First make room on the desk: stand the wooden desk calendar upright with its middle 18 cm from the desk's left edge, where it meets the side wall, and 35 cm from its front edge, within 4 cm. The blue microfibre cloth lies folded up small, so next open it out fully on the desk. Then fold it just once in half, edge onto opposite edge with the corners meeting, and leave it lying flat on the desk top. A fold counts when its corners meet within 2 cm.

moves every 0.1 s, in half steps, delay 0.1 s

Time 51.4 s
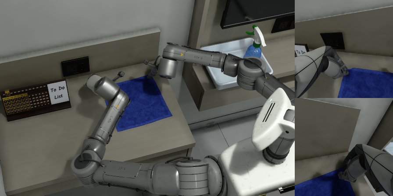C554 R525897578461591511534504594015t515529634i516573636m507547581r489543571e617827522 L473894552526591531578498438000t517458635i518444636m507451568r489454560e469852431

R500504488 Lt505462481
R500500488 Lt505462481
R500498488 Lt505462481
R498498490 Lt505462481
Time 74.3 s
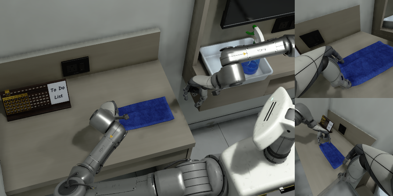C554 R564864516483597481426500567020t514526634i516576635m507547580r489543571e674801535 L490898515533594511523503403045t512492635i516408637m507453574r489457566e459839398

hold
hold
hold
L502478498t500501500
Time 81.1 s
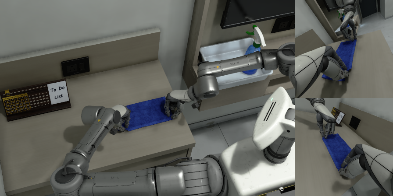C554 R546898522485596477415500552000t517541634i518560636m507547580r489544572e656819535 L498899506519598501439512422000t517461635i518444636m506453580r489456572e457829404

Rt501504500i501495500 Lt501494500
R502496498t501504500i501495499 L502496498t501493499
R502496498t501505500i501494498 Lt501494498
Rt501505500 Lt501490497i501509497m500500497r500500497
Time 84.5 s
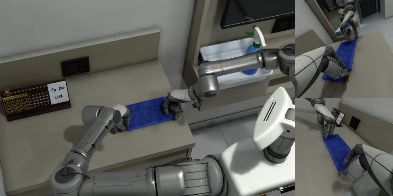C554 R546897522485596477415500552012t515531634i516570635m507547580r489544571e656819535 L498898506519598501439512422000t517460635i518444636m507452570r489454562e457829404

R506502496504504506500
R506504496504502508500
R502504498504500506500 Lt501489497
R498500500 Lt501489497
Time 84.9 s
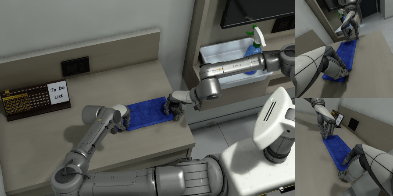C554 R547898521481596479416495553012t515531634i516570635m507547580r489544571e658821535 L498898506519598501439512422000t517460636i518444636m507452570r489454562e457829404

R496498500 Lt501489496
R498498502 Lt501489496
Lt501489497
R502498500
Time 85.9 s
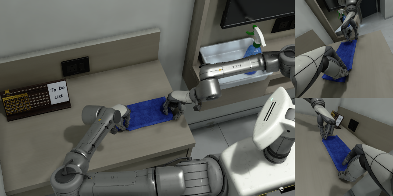C554 R546898522480596480416494553012t515531634i516570635m507547580r489544571e658822535 L498898506519598501439512422000t517460636i518444636m507452570r489454562e457829404

R502490498498500498500 Lt501489496
R506490496498500496500 Lt501489497
R510492494498500494500 Lt501489497
R514500490500500498500
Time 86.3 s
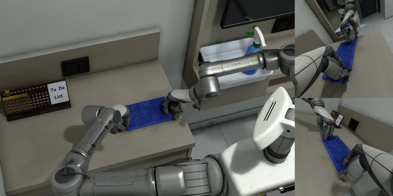C554 R546896521483596478416497554012t515531634i516570635m507547580r489544571e657819535 L498898506519598501439512422000t517460635i518444636m507452570r489454562e457829404

R518506488504500506500 Lt501489497
R518508490508500512500 Lt501489497
R512510494510500518500 Lt501489497
R506508496508500514500 Lt501489497
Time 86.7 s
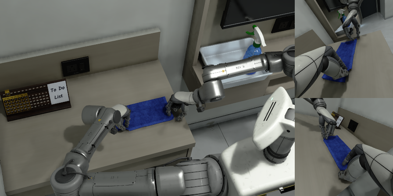C554 R549898520478596481416491553012t515531634i516571635m507547580r489544571e661822535 L498898506519598501439512422000t517460635i518444636m507452570r489454562e457829404

Lt501489497
R500500498502500502500 Lt501489497
Lt501489497
Lt501489497
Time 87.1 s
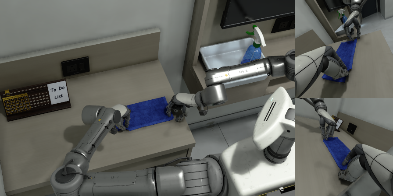C554 R549899520473595484416485553012t515531634i516571635m507547580r489544571e664826534 L498898506519598501439512422000t517460635i518444636m507452570r489454562e457829404

Lt501489497
Lt501489497
Lt501489496
R498500500 Lt501489496
R494500504 Lt501489497
R492500506498500496500 Lt501489497
R492498506494500492500
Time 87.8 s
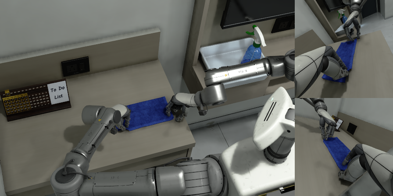C554 R548899520473595484416485553012t515531634i516571635m507547580r489544571e663826534 L498898506519598501439512422000t517460635i518444636m507452570r489454562e457829404

R490498504492500488500e460464505 Lt501489497
R492496504492500488500e462460505 Lt501489497
R496494502 Lt501489497
Lt501489497
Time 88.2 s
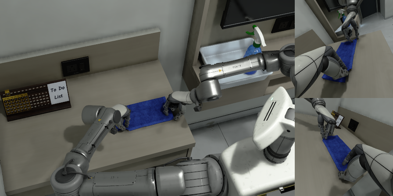C554 R546899521481596479416495553012t515531634i516571635m507547580r489544571e657819535 L498898506519598501439512422000t517460635i518444636m507452570r489454562e457829404

Lt501489497
Lt501489497
Rt500502500i500499500 Lt501489497
R504500498t501505500i500496500 Lt501489497
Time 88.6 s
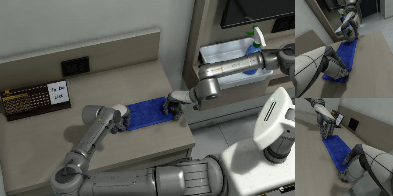C554 R546898522482596479416496553012t515531634i516570635m507547580r489544571e656819535 L498898506519598501439512422000t517460635i518444636m507452570r489454562e457829404

R508498498t501505500i500496500 Lt501489497
R510498498t501505500i500496500 Lt501489497
R510498496t501504500i501495500 Lt501489496
R508500496t501504500 Lt501489496
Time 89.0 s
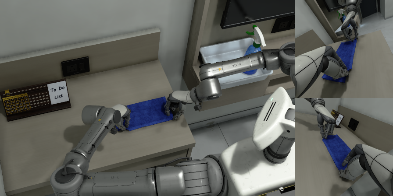C554 R547898521482596479416495553004t516536634i517566635m507547580r489544571e657819535 L498898506519598501439512422000t517460636i518444636m507452570r489454562e457829404

R508498496t501504500i501495500 Lt501489497
Rt501504500i500495500 Lt501489497
R506498496t501504500i500495500
Rt500504500i500495500 Lt501489497
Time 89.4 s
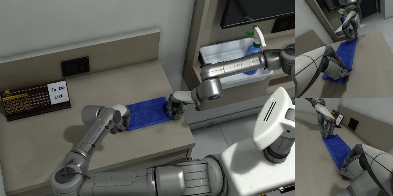C554 R548898521482596479416495553000t517541634i517560636m507547580r489544571e658819535 L498898506519598501439512422000t517460635i518444636m507452570r489454562e457829404

Rt501504500i501495500 Lt501489497
Rt501505500i501494499 Lt501489497
Rt501506499i501493498 Lt501489497
R502496498t501507499 Lt501489497
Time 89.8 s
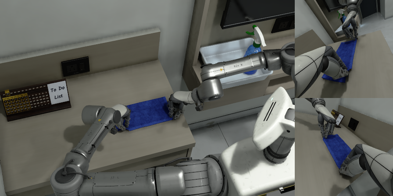C554 R548898521482596479416495553000t517542635i518558636m507547580r489544571e658819535 L498898506519598501439512422000t517460635i518444636m507452570r489454562e457829404

Rt501507498 Lt501489497
Rt501510497i502489497m500500497r500500497 Lt501489497
Lt501489497
Rm500500496r500500497 Lt501489497
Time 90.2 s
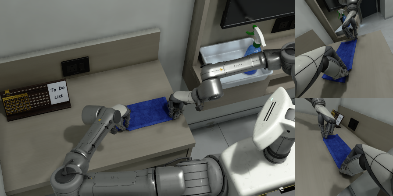C554 R548898521482596479416496553000t517543635i518557636m507547579r489544570e658818535 L498898506519598501439512422000t517460636i518444636m507452570r489454562e457829404

Rt501511497m500500497r500500497 Lt501489497
R502496498t502514495i502488495m500500497r500500497 L502494500t501487495i502513495
R500484500t502521492i503481492m500500497r500500497 L500484502t502480492i503520492
R500472504t503527489i504476489m500500497r500501497 L498472506t503475490i505524489
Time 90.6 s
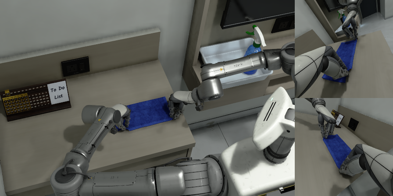C554 R548898521482596479416496553000t517542636i519555635m507547575r489544566e658818535 L498898506519598501439512422000t517460635i518444636m507452570r489454562e457829404

R498468506t504529489i504477489m500500497r500501497 L498466510498498500500t503475490i504525489m500500499r500499499
R496468508498500498500t504530489m500500497r500501497 L498468512494494500500t503476491
R496472510t504529489m500500497 L498472512494494500500t503475490i504524489
R498478508t503528489m500500497r500501498 L498480510494494500500t503475490m500499499r500500499
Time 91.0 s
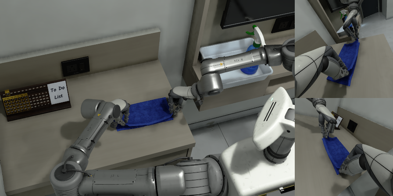C554 R547891523482596478416497554000t517542636i518554635m507548571r489545562e658814536 L497892509519598499441510420000t517460635i518445636m507452569r489453561e456826406

Rt503528489m500501498 L500488504t503475490
R502496500t503528489r500501499 L502494500t503475490
Rt503528489m500501499 Lt503475490
Rt503528489 Lt503475490
Rt503528489 Lt503475490
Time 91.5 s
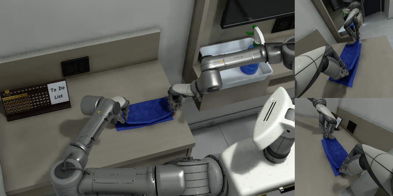C554 R547890524483596478416497554000t517542636i518554635m507549568r489546560e658812536 L496890510519598497443509419000t517460635i518445635m507451568r489453560e456825407

Rt503528489 Lt503475490
R500486506500500498500t503528489 L500486506498498500500t503475490
R496470518t503528489 L496470518496496500500t503475490
R491458530t503528489 L491458530496494500500t503475490
R489454536t503528489 L489454538494494498500t503475490
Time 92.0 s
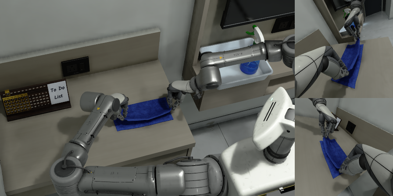C554 R546886526484596478416498554000t517542636i518554635m507549568r489546560e657809536 L495886512519598496444507417000t517460635i518445635m507451568r489453560e456825409

R487454542t503528489 L487456546494494498500t503475490
R485456546t503528489 L483460550494494498500t503475490
R485462548t503528489 L483464550494494498500t503475490e509496556
R483466548t503528489 L483470552496496498500t503475490e511496558
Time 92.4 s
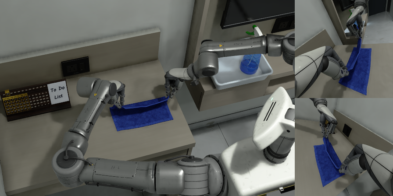C554 R543878534484596478416498553000t517542636i518554635m507549568r489546560e656805536 L493879521521597493448505415000t517460635i518445635m507451568r489453560e457824417

R483478550t503528489 L483480556498496500500t503475490
R485490554t503528489 L481490558t503475490
R485496552t503528489 L483496554t503475490
R487498544t503528489 L485500544t503475490
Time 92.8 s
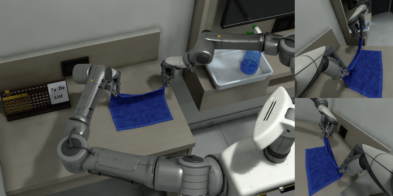C554 R539873547484596478415498553000t517542636i518554635m507549568r489546560e654807536 L488874534523597491450503413000t517460635i518445635m507451568r489453560e459824429

R491498528t503528489 L491500528t503475490
R498498510500500500500t503528489 L498498510t503475490
Rt503528489 Lt503475490
Rt503528489 Lt503475490
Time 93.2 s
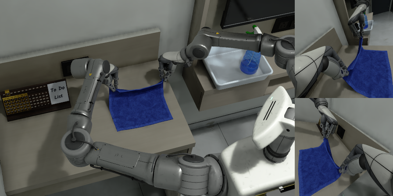C554 R537873553484596477415499553000t517542636i518554635m507549568r489546560e651811535 L486875539522597491450503413000t517460635i518445635m507451568r489453560e462825436

Rt503528489 Lt503475490
Rt503528489 Lt503475490
R504498494t503528489 L504498494t503475490
R510500476t503528489 L510500476502502500500t503475490
R515500458t503528489 L517502458504504502500t503475490
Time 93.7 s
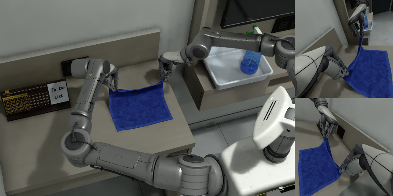C554 R537873552484596477415498553000t517542636i518554635m507549568r489546560e651810535 L486875539522597491450503413000t517460635i518445635m507451568r489453560e462825435

R519502448t503528489 L519506446506506504500t503475490
R519504446t503528489 L519510446506506504500t503475490
R519512448t503528489 L517514452504508502500t503475490
R519520448t503528489 L517516456504508502500t503475490
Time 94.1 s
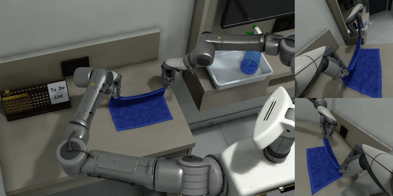C554 R540874543484596478416498553000t517542636i518554635m507549568r489546560e655807536 L489877529520598494447505415000t517460635i518445635m507451568r489453560e459825425

R517524452t503528489 L517518458506508502500t503475490
R517526456t503528489 L515518460506508502500t503475490e495500472
R515526460t503528489e498502500 L513518464504506500500t503475490e496500478
R513524468t503528489 L511514472502506500500t503475490
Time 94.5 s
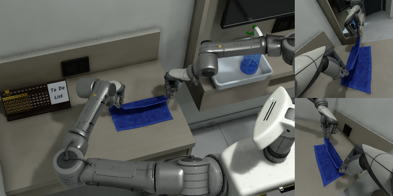C554 R543879533484596478415498553000t517542636i518554635m507549568r489546560e656806536 L492881521518598497442508419000t517460635i518445635m507451568r489453560e457825417

R506514482t503528489 L506508484t503475490
Rt503528489 Lt503475490
Rt503528489 Lt503475490
Rt503528489 Lt503475490
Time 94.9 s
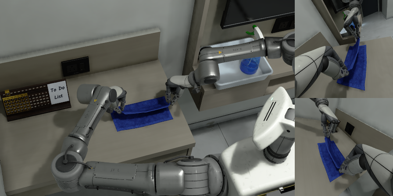C554 R544883529484596478415498553000t517542636i518554635m507549568r489546560e656806536 L493883517517598497440509421000t517460635i518445635m507451568r489453560e457825414

Rt503528489 Lt503475490
R504504494t503528489 L504502494t503475490
R506516484t503528489 L508514484502502502500t503475490
R510526476t503528489 L511526474t503475490
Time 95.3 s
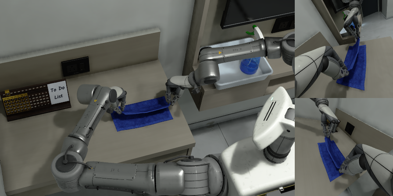C554 R545883529484596477415498553000t517542636i518554635m507549568r489546560e656806536 L493883517518598497440508421000t517460635i518445635m507451568r489453560e457825414

R511532474t503528489 L511532472502502502500t503475490
R508534476t503528489 L511534474t503475490
R508536480t503528489 L508536478t503475490
R508536484t503528489 L506536480t503475490
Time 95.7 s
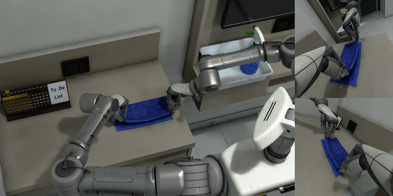C554 R546891524484596477415498553000t517542636i518554635m507549568r489546560e656810536 L495891511516599498439509422000t517460635i518445635m507451568r489453560e456826409

R506534488t503528489 L506532486t503475490
R504526492t503528489 L506524490t503475490
R502512496t503528489 Lt503475490
Rt503528489 Lt503475490
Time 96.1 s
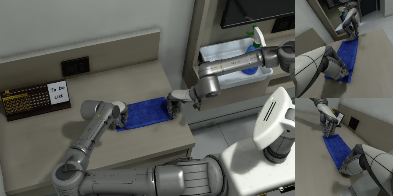C554 R547897522484596477415498553000t517542636i518554635m507549568r489546560e655815535 L496897509516599498439509422000t517460635i518445635m507451568r489453560e457829407

Rt503528489 L502498498t503475490
Rt503528489 Lt503475490
R504498498t503525490i504479490m500500501 L502496498t503477491i504520491r500500501
R506500496500500498500t501511495i501493496m500499505r500499504 L500490498t500491496i501506497m500501505r500502504
R508500494498500496500t499493498i499512500m500498508r500497507 L500488496t499507499i499487500m500502508r500501506
R508500494t498485498i498519500m500500507r500498507 L498488494t498514499i498478500m500503510r500503508
